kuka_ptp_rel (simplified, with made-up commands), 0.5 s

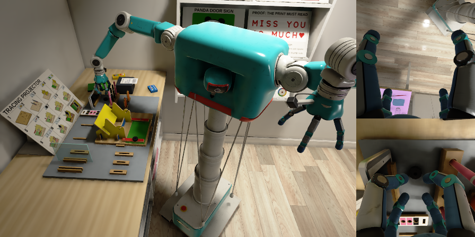R joints -3 96 -56 71 127 -40 -122, 166 -742 84, -1 1 -100, 15 99 0, 35, tips 0 -24 123, 24 0 123, 0 24 123, -24 0 123. L joints 10 110 19 127 -56 99 -45, 265 390 464, 0 0 -100, 0 -100 0, 126, tips 0 73 123, 73 0 123, 0 -73 123, -73 0 123. Torso joints 599. Base. Camera 829 377 862, -61 -47 -63, -62 78 2

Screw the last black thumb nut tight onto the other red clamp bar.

R: PTP_REL {A1 1.67, A2 -8.39, A3 -0.18, A4 -7.47, A5 -3.56, A6 0.62, A7 -1.03}
R: GRIP(34.9)
L: PTP_REL {A1 0.02, A2 -0.17, A3 0.03, A4 0.00, A5 -0.08, A6 0.14, A7 0.03}
